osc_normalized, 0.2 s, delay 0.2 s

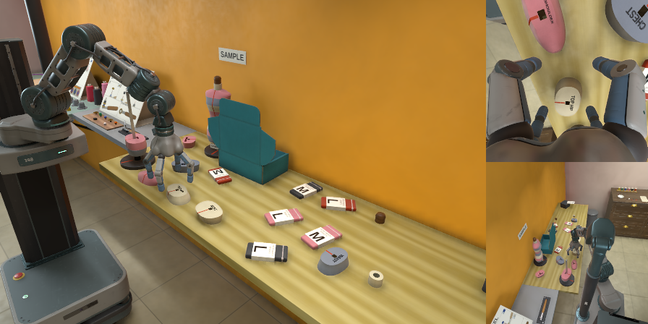R 520 344 57, 0 0 -100, 78 62 0, 123, tips 0 -71 158, 72 0 158, 0 71 157, -72 0 158. Base. Camera 1512 -134 634, -70 56 -44, 63 77 -1

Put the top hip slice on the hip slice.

[-0.001, 0.016, -0.074, 0.000, 0.000, 0.022, -0.54, 0.000, 0.000, 0.000, 0.000, 0.000, 0.000, 0.000, 0.000, 0.000, 0.000, 0.000, 0.000, 0.000, 0.000, 0.000]
